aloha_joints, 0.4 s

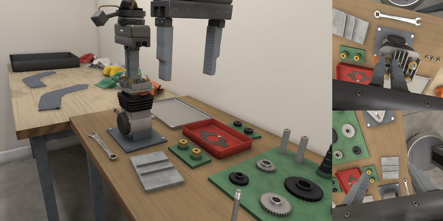R joints 127 43 -118 124 -74 21 74, 444 -298 266, 0 0 -100, -100 -6 0, 76. L joints 124 -11 -127 100 -41 26 -157, 456 -33 201, 0 0 -100, -3 100 0, 12. Torso joints 767. Base. Camera 235 -590 339, 47 80 -37, 87 -49 3
[2.166, -0.199, -2.220, 1.745, -0.719, 0.454, -2.733, 0.11, 2.211, 0.747, -2.067, 2.156, -1.286, 0.359, 1.286, 0.69, 0.767, 0.000, 0.000, 0.000]

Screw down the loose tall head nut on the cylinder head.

[2.165, -0.199, -2.219, 1.744, -0.720, 0.454, -2.726, 0.25, 2.211, 0.747, -2.067, 2.156, -1.286, 0.359, 1.286, 0.69, 0.767, 0.000, 0.000, 0.000]
